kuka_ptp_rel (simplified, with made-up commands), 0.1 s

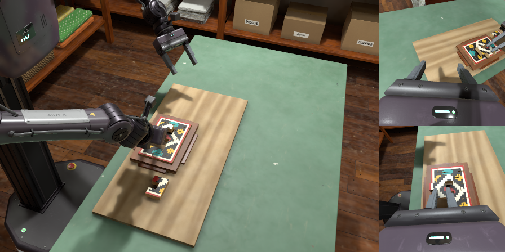R joints 86 40 -112 95 -26 20 -120, 497 -8 884, 1 72 -70, 100 -1 1, 20. L joints 57 92 -80 127 -19 -9 -99, 490 257 956, 66 -40 -64, -51 -86 1, 80. Torso joints 737. Base. Camera 829 -714 1668, -22 68 -70, 95 32 2

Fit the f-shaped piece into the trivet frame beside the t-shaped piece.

R: PTP_REL {A1 -0.15, A2 -0.07, A3 -0.05, A4 -0.16, A5 0.11, A6 0.01, A7 -0.12}
R: GRIP(14.4)
